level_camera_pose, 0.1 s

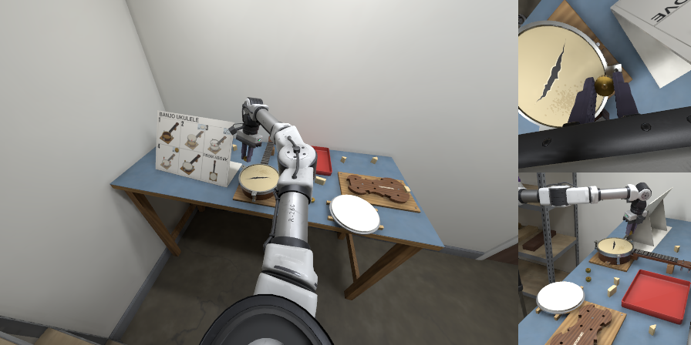R -59 468 633, -17 97 -19, -75 0 67, 22. Base. Camera 599, 0 66 75, 100 0 0
R485617408483597481425500567022 B500500500

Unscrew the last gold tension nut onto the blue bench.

R500616403486597479416500555000
